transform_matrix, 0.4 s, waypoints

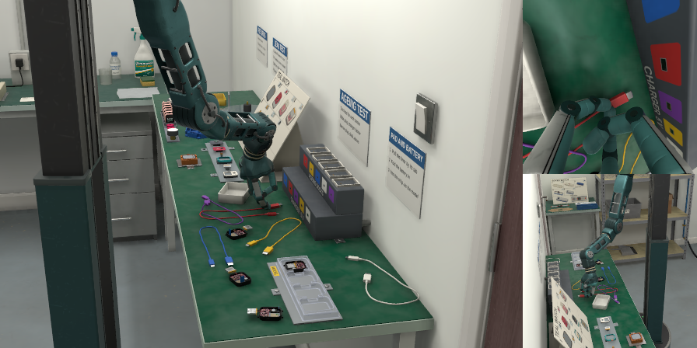R 333 317 12, 30 -6 -95, 68 -68 26, 8, tips 0 -7 147, -18 -11 99, -7 4 148. Base. Camera 294 -1477 775, 1 94 -35, 100 -1 1
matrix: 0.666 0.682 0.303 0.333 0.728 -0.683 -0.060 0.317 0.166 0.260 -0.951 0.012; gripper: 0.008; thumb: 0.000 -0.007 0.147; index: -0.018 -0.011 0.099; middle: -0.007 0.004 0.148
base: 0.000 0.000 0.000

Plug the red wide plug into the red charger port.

matrix: 0.666 0.681 0.304 0.334 0.726 -0.685 -0.057 0.317 0.169 0.258 -0.951 0.011; gripper: 0.000; thumb: 0.000 -0.002 0.142; index: -0.019 -0.011 0.099; middle: 0.005 -0.003 0.141
